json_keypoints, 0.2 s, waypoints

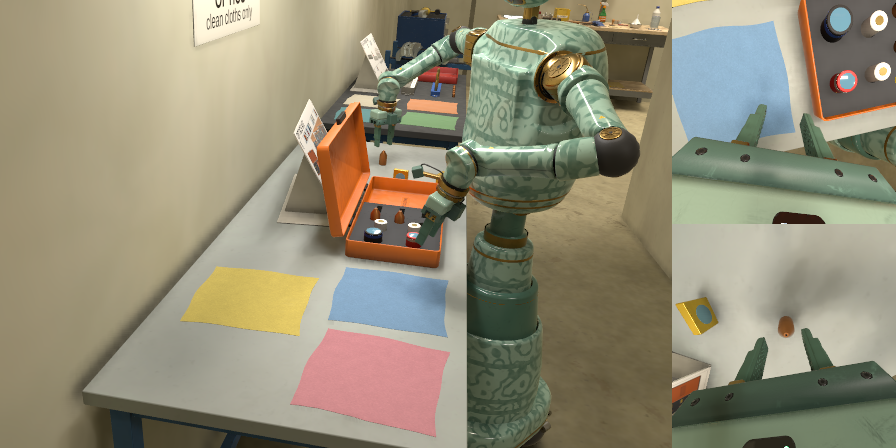R 215 -578 85, 1 0 -100, -92 -39 -1, 48. L 374 295 125, 23 -25 -94, -73 -68 0, 48. Base. Camera 901 1540 726, -22 -89 -40, -97 22 5
{"right": {"points": [213.6, -577.1, 204.6, 246.3, -564.4, 84.9, 183.5, -590.9, 84.4]}, "left": {"points": [346.0, 325.1, 238.1, 348.8, 271.5, 125.5, 398.6, 317.8, 125.2]}, "base": [0.0, 0.0, 0.000]}

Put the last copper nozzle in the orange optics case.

{"right": {"points": [212.6, -576.8, 185.2, 244.7, -563.8, 65.4, 181.9, -590.3, 65.1]}, "left": {"points": [346.2, 325.1, 237.9, 349.1, 271.5, 125.3, 398.8, 317.8, 125.1]}}
